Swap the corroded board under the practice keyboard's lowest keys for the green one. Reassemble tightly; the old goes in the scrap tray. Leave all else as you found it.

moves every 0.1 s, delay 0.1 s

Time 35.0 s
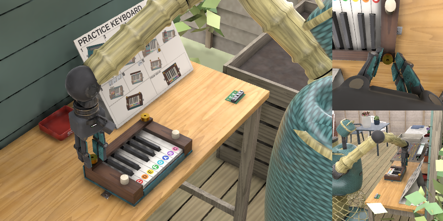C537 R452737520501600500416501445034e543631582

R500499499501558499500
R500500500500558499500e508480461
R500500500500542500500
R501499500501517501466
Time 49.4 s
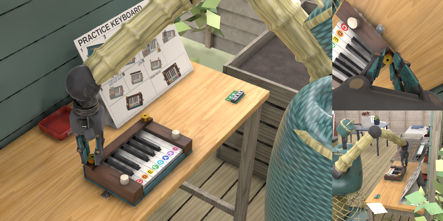C537 R452737519501600501400501499023e546624571

R500500500499441500500e491528538
R500500500499441500500
R500499500498440499500e491530532
R500499500499441500500e491530529
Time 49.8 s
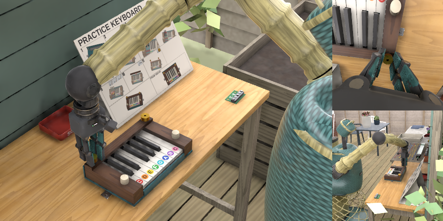C537 R452737519501600501437501422023e542634586

R500499500499443500500
R500499501499444500500e493527522
R500499501499445500500
R500499501499445500500e494527519
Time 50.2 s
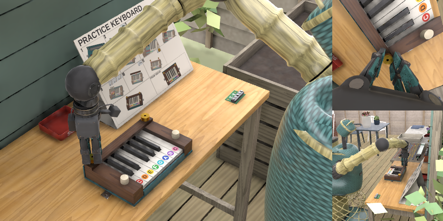C537 R452737519501600501528500404023e538649598

R500499501499445500500
R500499501499445500500e494525514
R500499501499447500500
R500499501499447500500e495522511
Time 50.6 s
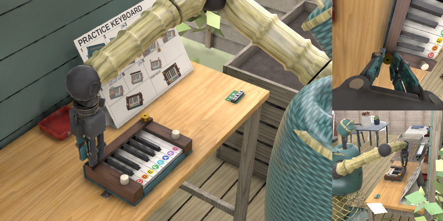C537 R452737519501600501584500446023e536657603

R500499501500447500500e495522510
R500499501500447500500
R500499501499447500500e496519508
R500499501499447500500e496521508
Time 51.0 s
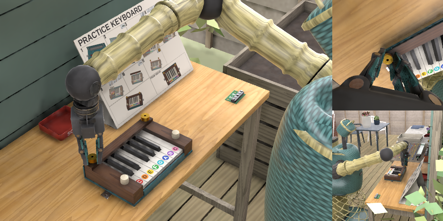C537 R452737519501600500595499532023e533668608

R500499501499447500500e496519506
R500499501500448500500e496517504
R500499501500446500500
R500499501499447500500e497515504
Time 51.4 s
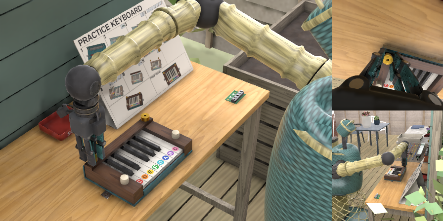C537 R452737519501600500543499590023e532675610

R500498501500447501500e497518505
R500498501500460501500
R500499501499482500500
hold
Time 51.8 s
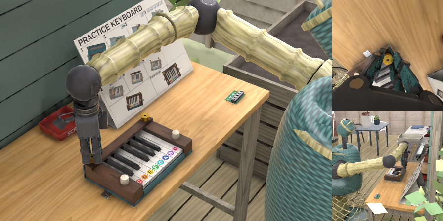C537 R452737519501600500490500600023e530680611

R500499501500500500500
R500499501500500500511
hold
R500499501
